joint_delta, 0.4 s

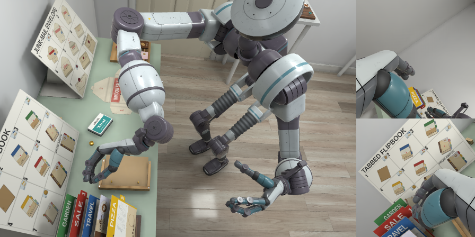R joints 135 11 -101 95 -142 82 6, 885 187 974, 72 56 -41, 47 -83 -30, 7, tips 26 68 144, 30 98 155, 5 93 154. L joints 17 23 51 142 81 -44 63, 515 419 1033, 65 -76 8, -75 -65 -13, 119, tips 21 13 152, 30 -130 154, 6 -130 154. Torso joints 280. Base. Camera 928 509 1773, -41 -42 -81, -84 52 15

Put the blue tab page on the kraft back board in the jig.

R497492499490498497500501t500500500i500501500m500500500 L500500500499501500499500 B500500500
